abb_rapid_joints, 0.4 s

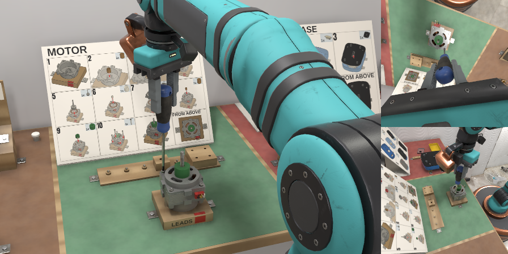R joints 8 -10 99 0 90 -27, 552 -72 256, 0 0 -100, -32 95 0, 33. Camera -180 280 655, 76 -43 -49, -48 -88 2
MoveAbsJ [8.3,-9.6,99.4,-0.1,89.8,-27.0], vmax, fine, tool0;
g_MoveTo 33.0;

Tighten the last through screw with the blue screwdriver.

MoveAbsJ [7.9,-9.5,99.5,0.2,89.8,32.7], vmax, fine, tool0;
g_MoveTo 0.7;
